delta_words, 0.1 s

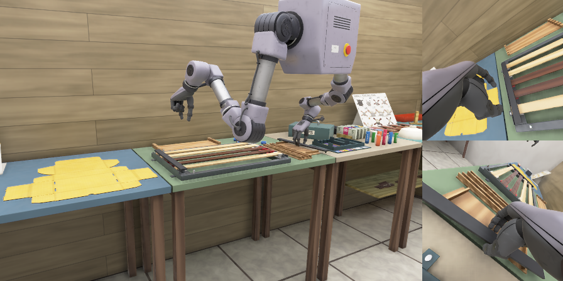R 541 431 1837, 0 100 0, -82 0 -57, 37, tips 15 21 124, 23 73 126, 5 73 125, -11 40 66, -27 37 59. L -114 202 1337, 0 100 0, 68 0 -73, 26, tips 15 -18 124, 23 -75 125, 5 -43 74, -11 -40 66, -27 -38 59. Base. Camera 462, 0 22 98, 100 0 0

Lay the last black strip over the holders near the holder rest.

R right 0 tipaway 0 close 1t500500500i500499500m500499500r500500500l500500500 L open 1t500500500i500500500m500500500r500500500l500500500 B500500500
